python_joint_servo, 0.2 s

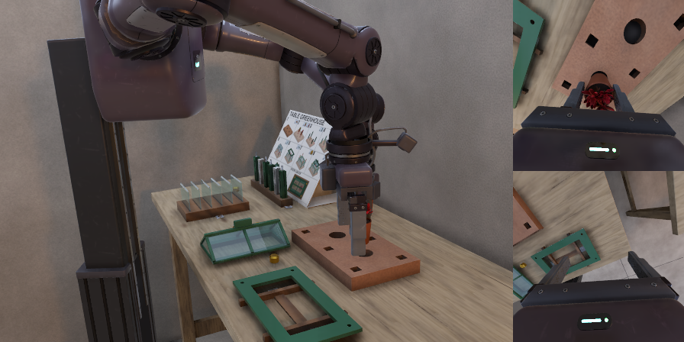R joints 107 64 -124 116 -70 -1 136, 408 -298 1081, 0 0 -100, 4 -100 0, 110. L joints 75 15 -108 75 -65 -9 113, 480 55 944, 0 0 -100, 60 80 0, 52. Torso joints 931. Base. Camera 308 -1023 1391, -6 96 -27, 100 4 -7
right.servo_j([1.872, 1.122, -2.164, 2.018, -1.220, -0.024, 2.381])
right.gripper.move(0.110)
left.servo_j([1.312, 0.265, -1.885, 1.308, -1.136, -0.149, 1.980])
left.gripper.move(0.052)
torso.move(0.931)
base.move(0.000, 0.000, 0.000)

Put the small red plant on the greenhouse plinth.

right.servo_j([1.873, 1.123, -2.163, 2.022, -1.221, -0.025, 2.385])
left.servo_j([1.295, 0.248, -1.891, 1.270, -1.114, -0.154, 1.964])
left.gripper.move(0.049)
